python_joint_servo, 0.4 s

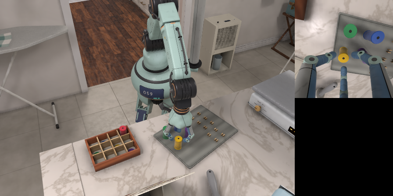R joints -26 29 93 -5 52 -99, 462 229 79, -1 -1 -100, -61 79 0, 45, tips 0 -31 146, 26 15 146, -27 15 147. Torso joints 273. Base. Camera 1156 312 882, -72 -22 -65, -28 96 -2
arm.servo_j([-0.453, 0.503, 1.624, -0.080, 0.906, -1.724])
arm.gripper.move(0.045)
arm.move_thumb(0.000, -0.031, 0.146)
arm.move_index(0.026, 0.015, 0.146)
arm.move_middle(-0.027, 0.015, 0.147)
torso.move(0.273)
base.move(0.000, 0.000, 0.000)

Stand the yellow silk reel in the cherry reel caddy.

arm.servo_j([-0.451, 0.531, 1.638, -0.083, 0.861, -1.722])
arm.move_middle(-0.027, 0.016, 0.147)
